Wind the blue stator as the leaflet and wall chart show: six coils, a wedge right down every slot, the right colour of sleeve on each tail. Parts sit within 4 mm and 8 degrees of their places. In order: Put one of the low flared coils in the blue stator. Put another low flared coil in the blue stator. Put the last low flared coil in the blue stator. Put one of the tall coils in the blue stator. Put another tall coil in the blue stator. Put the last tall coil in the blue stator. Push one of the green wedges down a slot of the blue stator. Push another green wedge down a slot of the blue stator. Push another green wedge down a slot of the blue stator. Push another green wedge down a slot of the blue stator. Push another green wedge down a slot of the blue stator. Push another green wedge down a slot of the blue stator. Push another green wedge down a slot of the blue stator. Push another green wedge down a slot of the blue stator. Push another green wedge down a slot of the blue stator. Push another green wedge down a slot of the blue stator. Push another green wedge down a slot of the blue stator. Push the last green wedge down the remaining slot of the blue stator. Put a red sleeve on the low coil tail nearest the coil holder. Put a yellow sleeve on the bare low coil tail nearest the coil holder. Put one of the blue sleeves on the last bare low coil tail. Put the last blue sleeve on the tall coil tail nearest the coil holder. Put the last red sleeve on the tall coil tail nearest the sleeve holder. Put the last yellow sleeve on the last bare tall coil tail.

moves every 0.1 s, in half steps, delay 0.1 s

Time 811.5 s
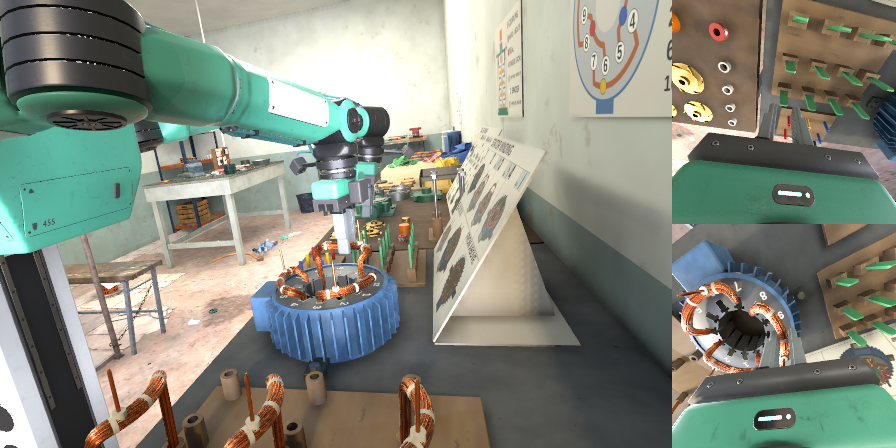C514 R499556414500600500548500588013e448480338 L515553481487599503475500403022e462475548

R497520497
hold
hold
hold
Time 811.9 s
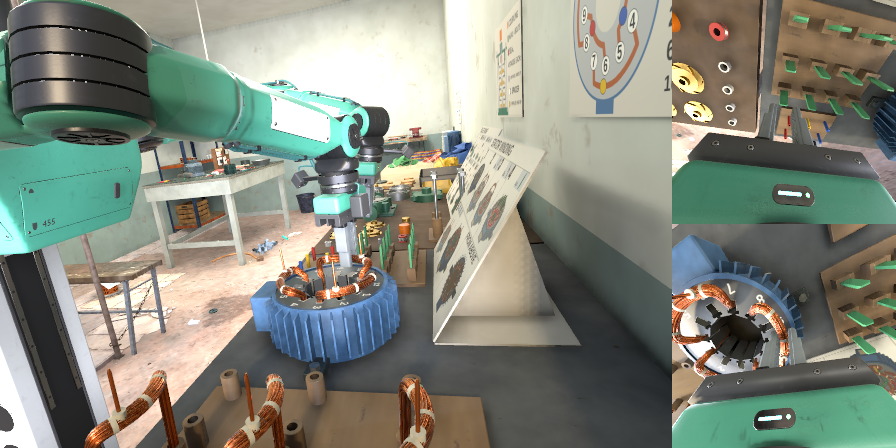C514 R499560414500600500548500588013e448483338 L514553481487599503475500403022e462475548

R497500497500500500519
hold
R498500500
R498498500
hold
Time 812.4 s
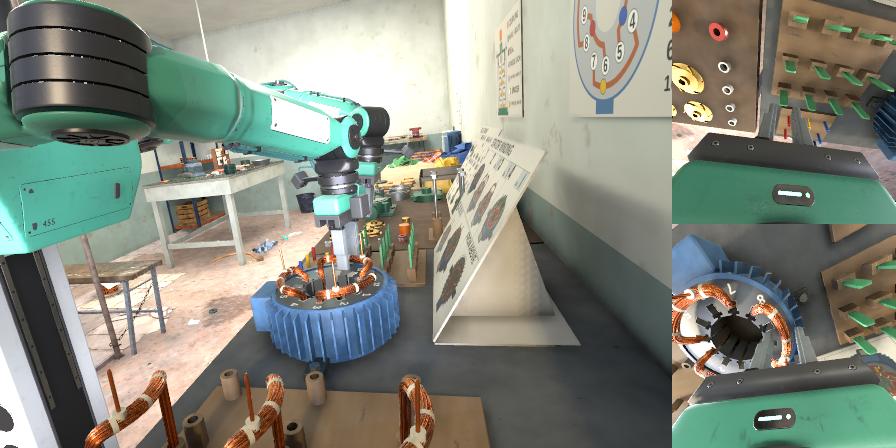C514 R499560414500600500548500588032e448483338 L514553481487599503475500403022e462475548

R498496498
R498488498
R498460500
R495434497500496500500
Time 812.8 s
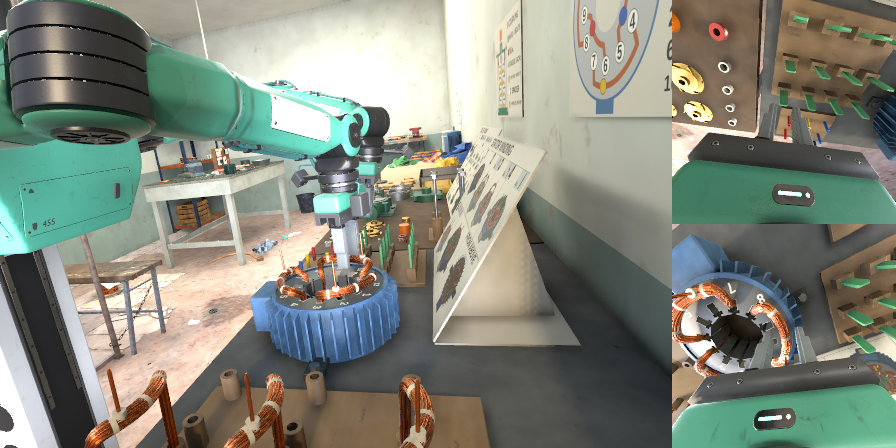C514 R499559414500600500548500588032e448483338 L515553481487599503475500403022e462475548

R486434479500484500500
R476452458500472500500
R471470436500464498500
R465482425502460498500
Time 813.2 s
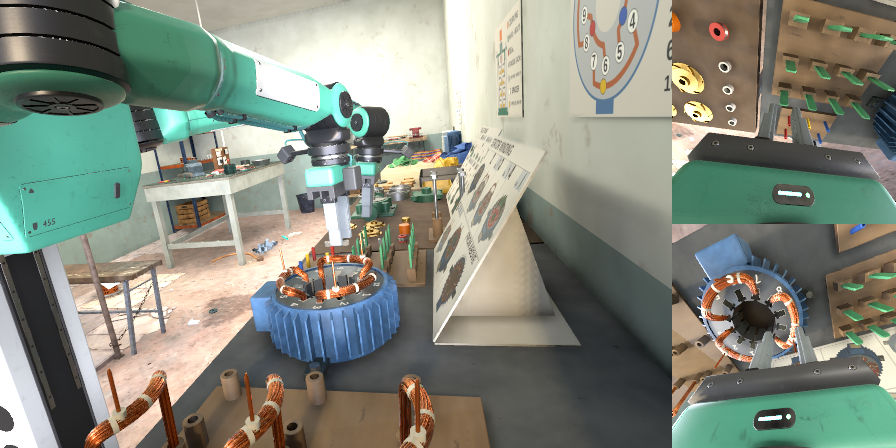C514 R495546406501600500532500595032e444476329 L514553481487599503475500403022e462475548

R462490420502460500500
R460490420502460500500
R460488422500460500500
R460488422500460500500
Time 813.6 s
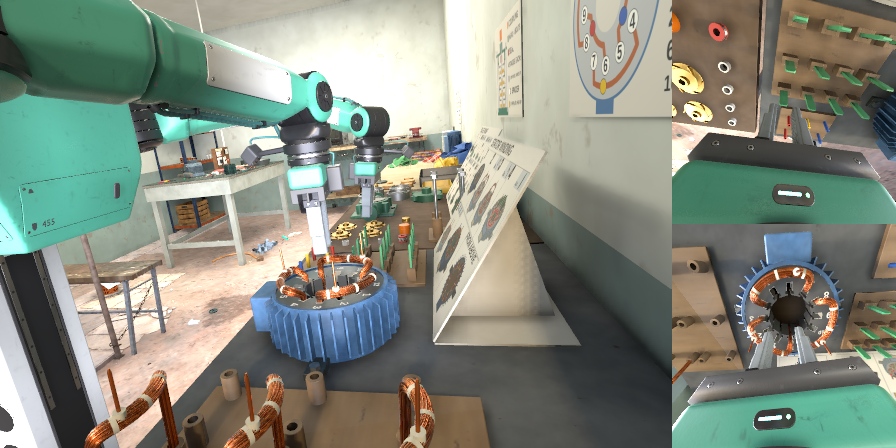C514 R488545392501600502507498600032e438475316 L514553481487599503475500403022e462475548

R460490422502460500500e449492434
R460490420502460500500
R460490420500460500500
R460490420500460502500
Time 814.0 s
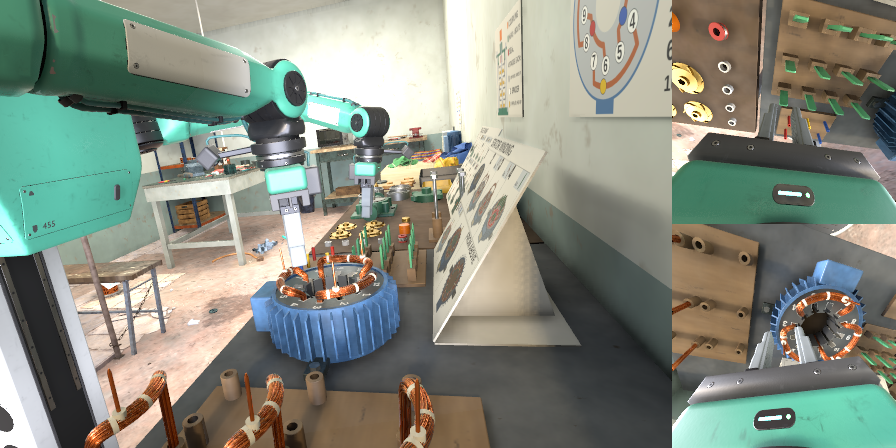C514 R480543376500600503478497597032e427474302 L514553481487599503475500403022e462476548

R460490420502460502500
R462490422502460502500
R460490422500460500500
R460490422500460500500
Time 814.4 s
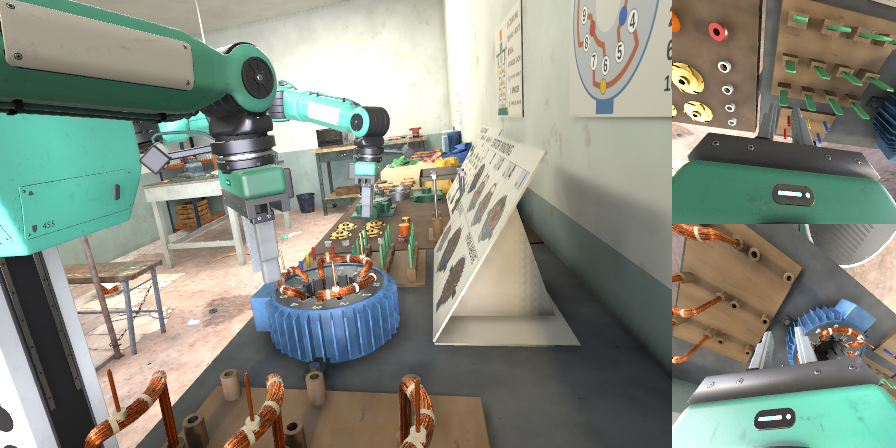C514 R472541359498600503450496587032e414474289 L514553481487599503475500403022e462476548

R460490422500460502500e434496457
R460490422502460502500
R460488420502460502500
R460490420500460500500
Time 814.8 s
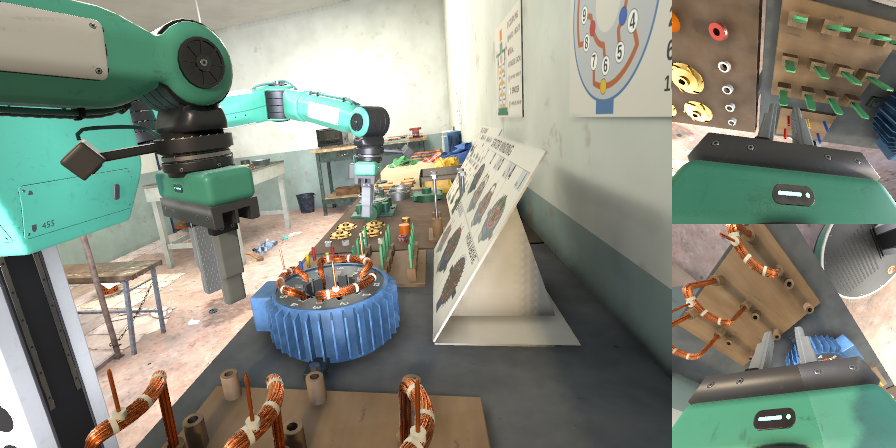C514 R463539341496600504425495566032e395475278 L514553481487599503475500403022e462475548

R460490422500460500500
R461492424500460502500
R464500431500460502500
R470514442500460502500e458506487
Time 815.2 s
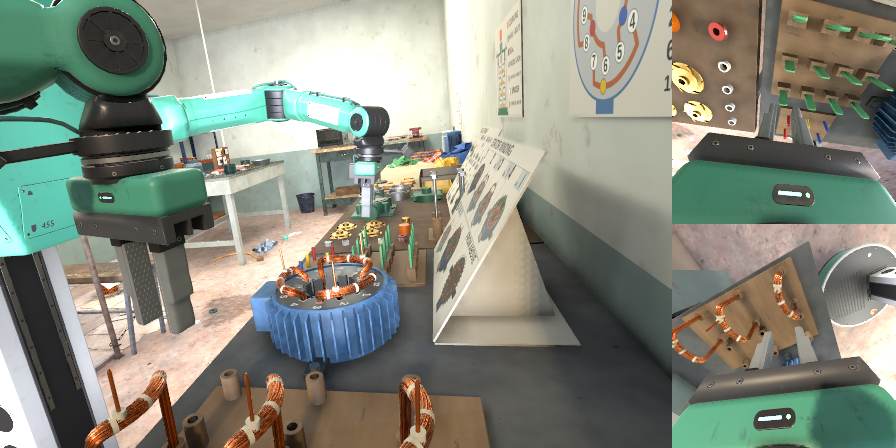C514 R456538325495600503409494541032e380477272 L514553481487599503475500403022e462475548

R479540467500468502500e479506493
R488560487500474502500
R494562501
R495548503
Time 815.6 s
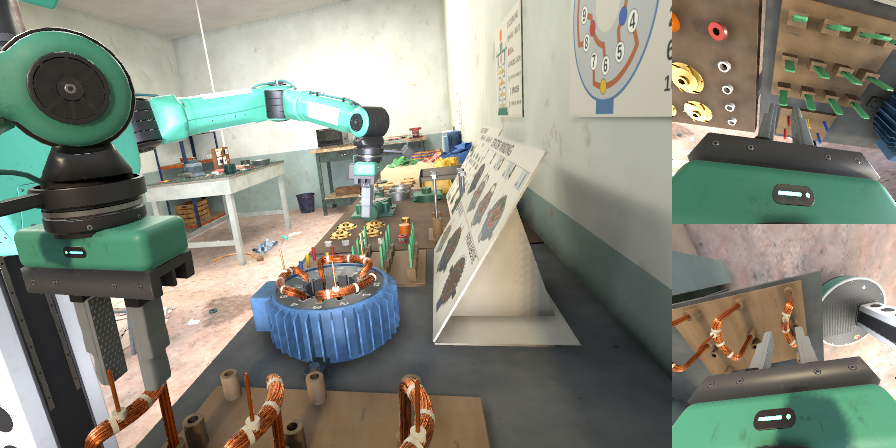C514 R453547321493600502403493524032e377478271 L514553481487599503475500403022e463475548

R496532501
R496518501500500498500
R498508502
hold
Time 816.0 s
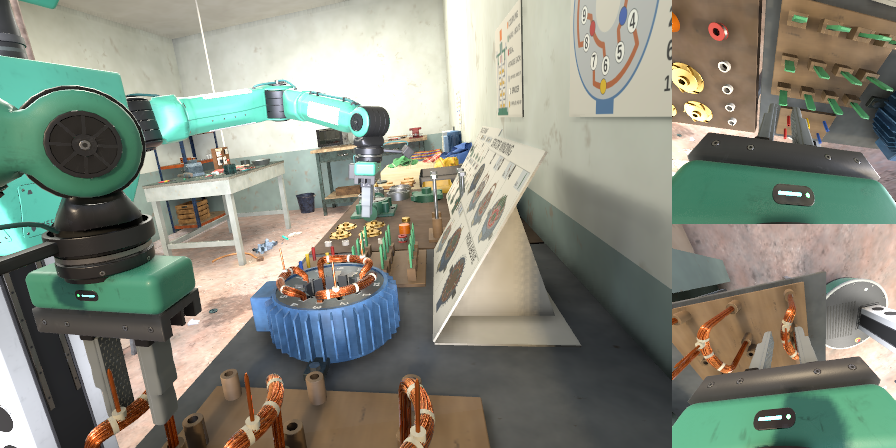C514 R452553321494600502403494523032e377481271 L514553481487599503475500403022e463475548

R500500502
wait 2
R498498500
hold
R495498503498500500500
R494498507
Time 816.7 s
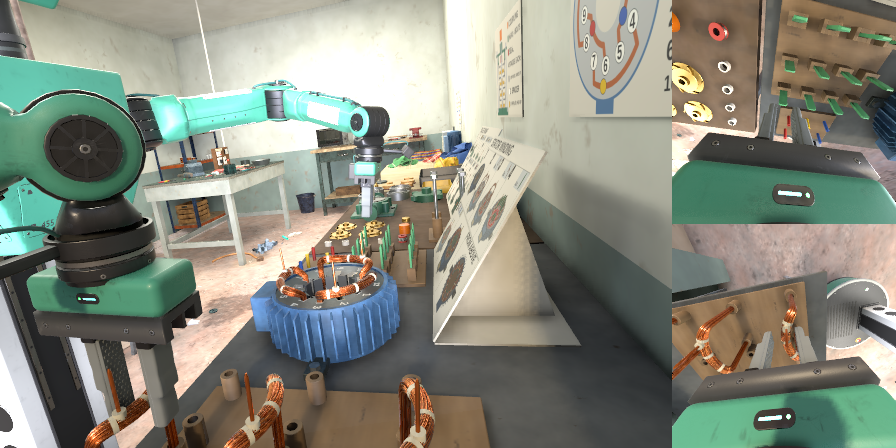C514 R452554321494600502403494523032e378481271 L514553481487599503475500403022e463475548

hold
hold
hold
R498498502500500500468
hold
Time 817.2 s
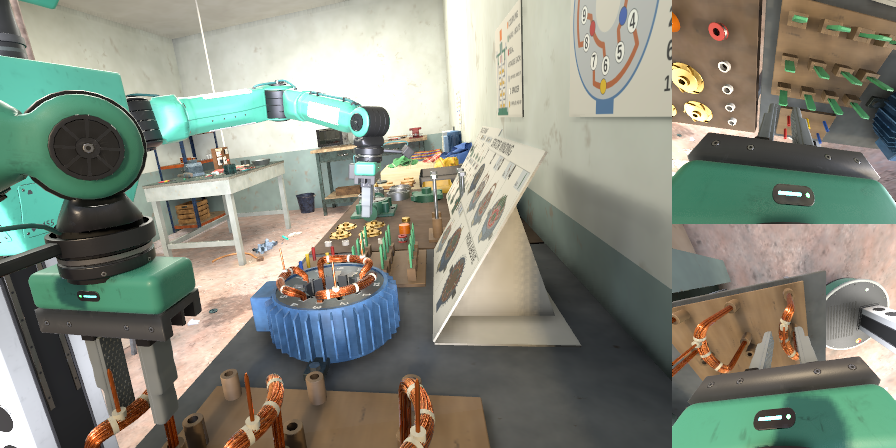C514 R452554321494600501403494523032e378481271 L514553481487599503475500403022e463475548

hold
hold
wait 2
R498494502
R498490502
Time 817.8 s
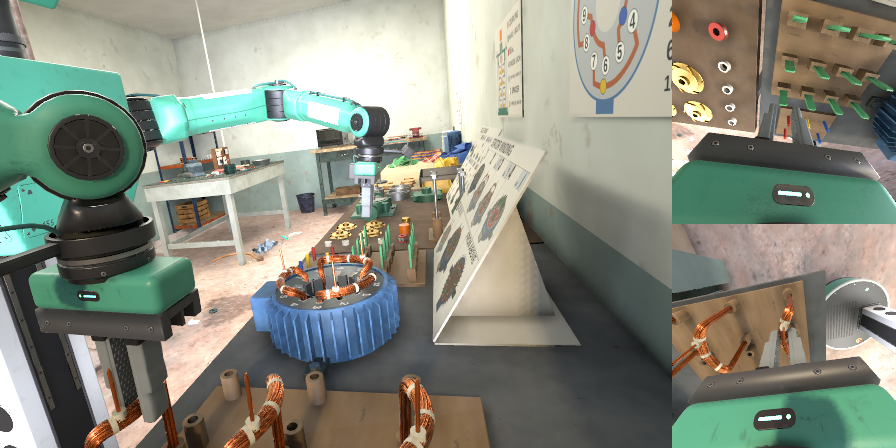C514 R452553322494600501403494524013e378481271 L514553481487599503475500403022e463475548

R498468502
R500434500
R504406501
R504390501
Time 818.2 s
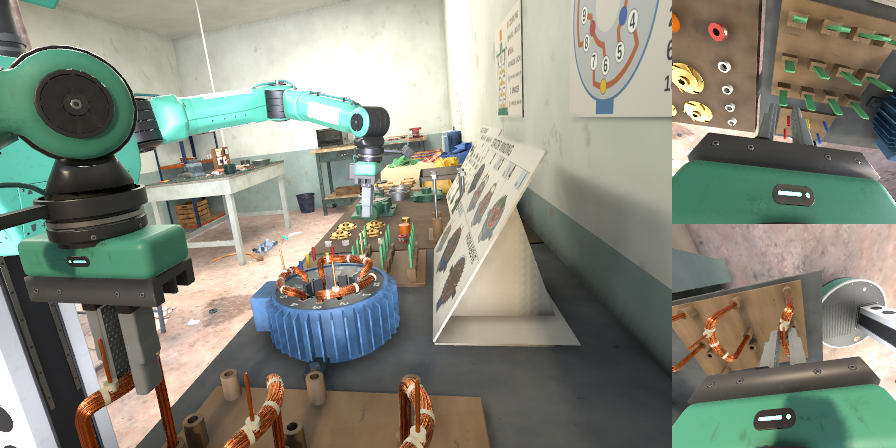C514 R452545321494600501403494524013e377479271 L514553481487599503475500403022e462475548

R506384501e511462506
R509384506500504500500e513458507
R512400519500514500500e526460512
R517430536500528500500
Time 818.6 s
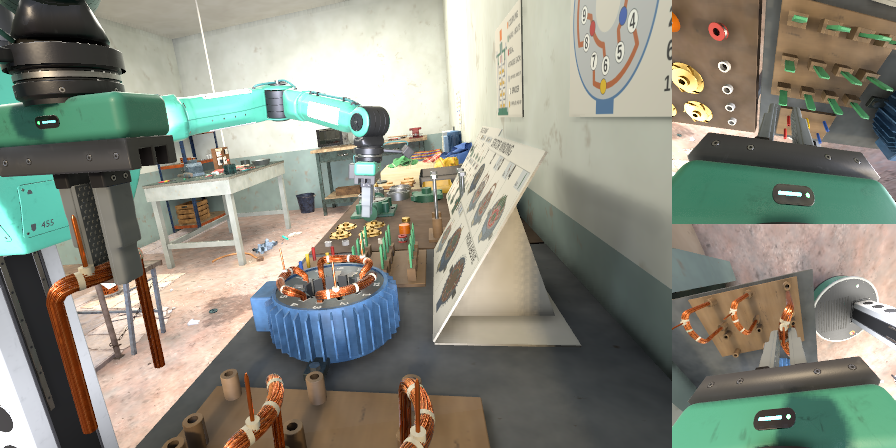C514 R454521322494600501404494526013e378472272 L514553481487599503475500403022e462475548

R520460547500538500500
R522482550500540500500
R522492550500540498500
R519498551500540498500
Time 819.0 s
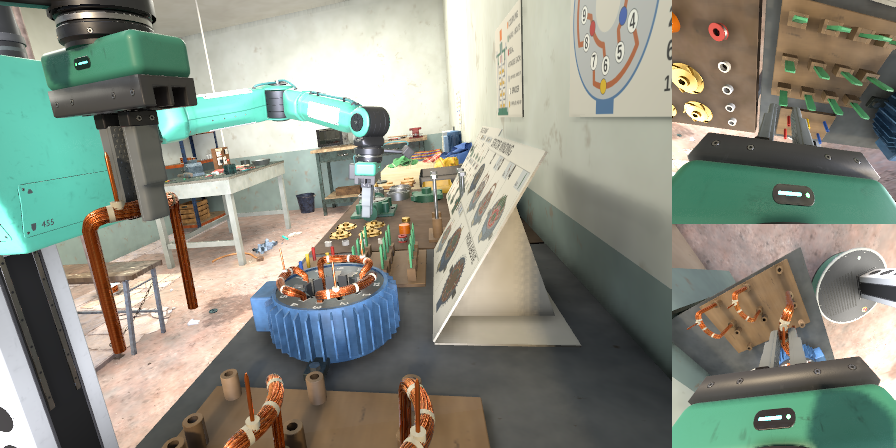C514 R459514332495600502414494550013e385467275 L515553481487599503475500403022e463475548

R517500551498540498500
R517500551498540500500
R519500551500540500500e542482524
R520500549500540498500
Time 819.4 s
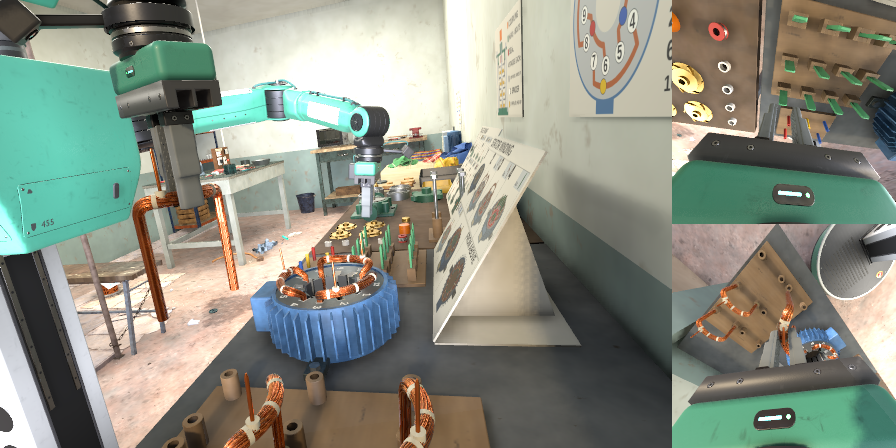C514 R464515343496600503435495576013e396464280 L514553481487599503475500403022e463475548

R520500549498540498500
R518500549498538500500
R520500549500540500500
R520500549500540498500
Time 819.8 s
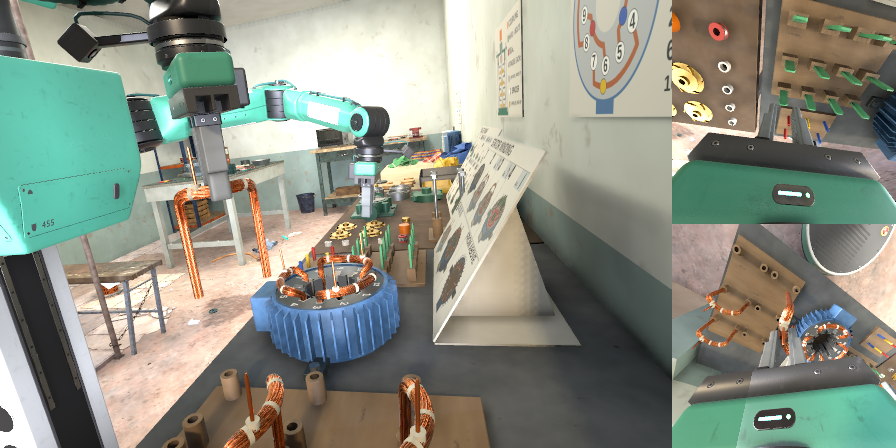C514 R468515353498600503456497590013e402461284 L514553481487599503475500403022e462475548

R518500549498540498500
R518500549498540500500
R518500549500540500500
R518500549500538500500
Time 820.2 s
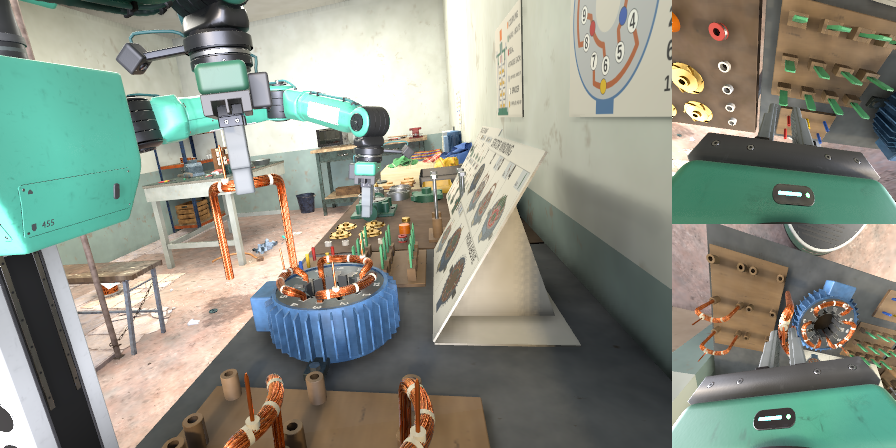C514 R473516364499600502488498599013e413459292 L514553481487599503475500403022e462475548

R518500549498540500500e539486537
R518500549498540500500e538480541
R518500549500540500500
R518498549500540500500
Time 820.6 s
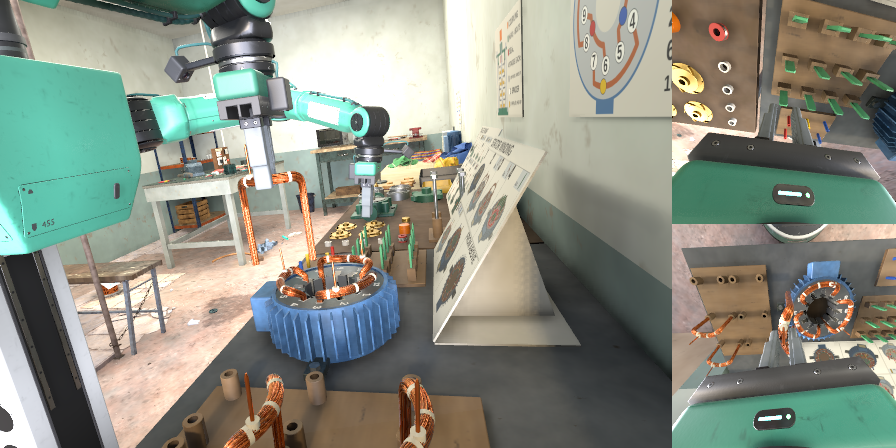C514 R477516374500600501517499599013e420455300 L514553481487599503475500403022e462475548

R518502549498540500500
R520508549498540500500
R516526540500532500500
R509548524500522500500
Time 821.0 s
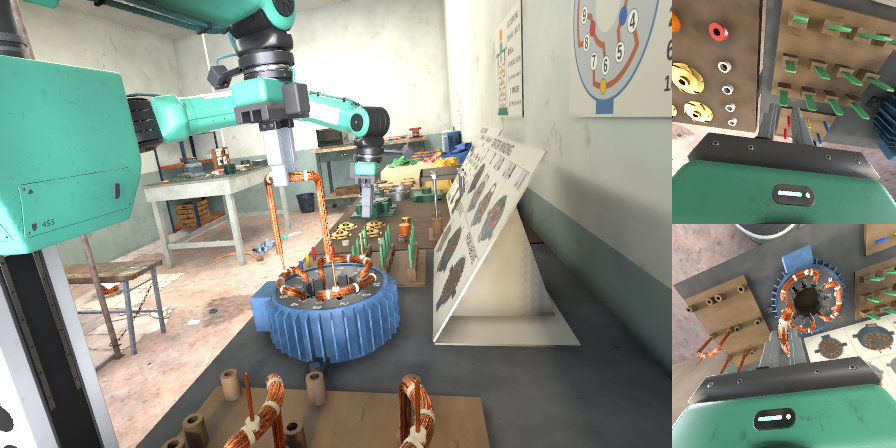C514 R481518384500600500541500591013e426454307 L514553481487599503475500403022e462475548

R502558511500512500500
R500552502
R498538500
R496524499
